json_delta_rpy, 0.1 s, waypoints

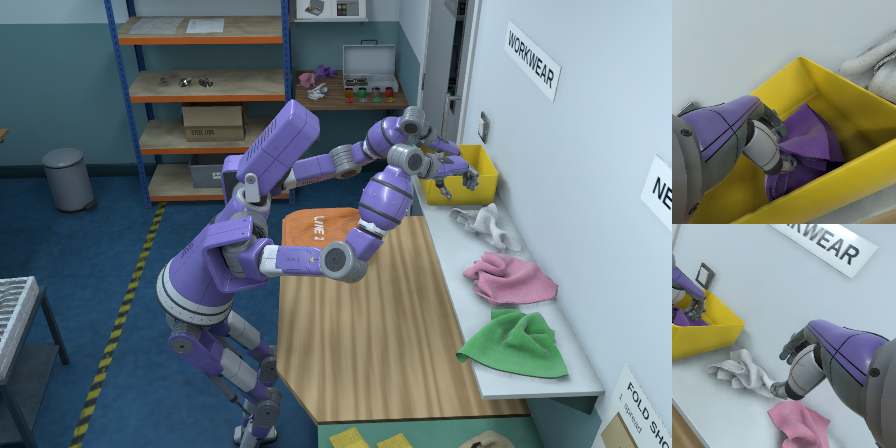R 639 -151 1352, 39 16 -91, 84 34 42, 40, tips 15 19 124, 21 74 125, 4 74 125, -13 75 121. L 693 160 1219, 12 0 -99, -99 -1 -12, 35, tips 15 -22 124, 21 -72 125, 4 -71 125, -13 -69 122. Base. Camera 249 -1475 2141, 4 83 -56, 100 -5 1

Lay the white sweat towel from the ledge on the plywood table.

{"right": {"position": {"x": -0.2, "y": -0.4, "z": 0.0}, "rotation": {"roll": 0.1, "pitch": -0.2, "yaw": 0.5}, "thumb": {"thumb_x": 0.1, "thumb_y": -0.2, "thumb_z": 0.0}}, "left": {"position": {"x": 0.6, "y": -0.5, "z": 1.0}, "rotation": {"roll": 0.0, "pitch": 0.3, "yaw": 0.0}, "grip": 0.33, "thumb": {"thumb_x": 0.0, "thumb_y": -2.2, "thumb_z": 0.1}, "index": {"index_x": 0.4, "index_y": 2.1, "index_z": 0.2}, "middle": {"middle_x": 0.1, "middle_y": 1.5, "middle_z": 0.3}, "ring": {"ring_x": 0.0, "ring_y": -0.7, "ring_z": 0.0}}, "base": {"forward": -0.2, "left": 0.0, "turn_left": 0.0}}
